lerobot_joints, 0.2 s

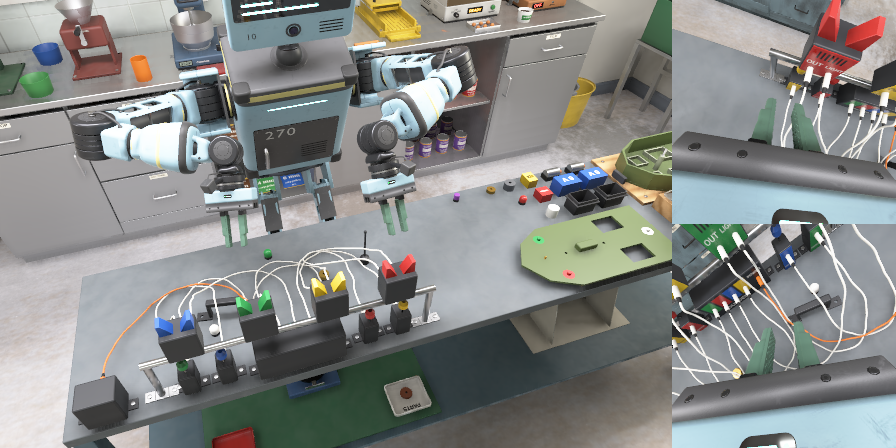R joints 136 53 -105 126 -117 80 -82, 523 -246 187, 61 -12 -78, -33 -94 -12, 25. L joints 140 25 -110 95 -104 69 -101, 628 111 216, 59 4 -80, 8 -100 0, 21. Torso joints 426. Base. Camera 1312 -229 952, -70 20 -69, 30 95 -3
{"right_j1.pos": 136.0, "right_j2.pos": 53.3, "right_j3.pos": -105.3, "right_j4.pos": 126.4, "right_j5.pos": -117.1, "right_j6.pos": 80.3, "right_j7.pos": -82.4, "right_grip.pos": 23, "left_j1.pos": 139.6, "left_j2.pos": 24.6, "left_j3.pos": -109.7, "left_j4.pos": 94.7, "left_j5.pos": -104.0, "left_j6.pos": 69.2, "left_j7.pos": -101.5, "left_grip.pos": 19, "t1.pos": 426.5, "forward.pos": 0.0, "left.pos": 0.0, "turn_left.pos": 0.0}

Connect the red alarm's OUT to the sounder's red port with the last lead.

{"right_j1.pos": 138.8, "right_j2.pos": 55.1, "right_j3.pos": -106.4, "right_j4.pos": 128.6, "right_j5.pos": -115.1, "right_j6.pos": 84.3, "right_j7.pos": -80.8, "right_grip.pos": 26, "left_j1.pos": 143.5, "left_j2.pos": 30.7, "left_j3.pos": -112.0, "left_j4.pos": 104.4, "left_j5.pos": -104.9, "left_j6.pos": 72.4, "left_j7.pos": -93.7, "left_grip.pos": 21, "t1.pos": 425.1, "forward.pos": 0.0, "left.pos": 0.0, "turn_left.pos": 0.0}
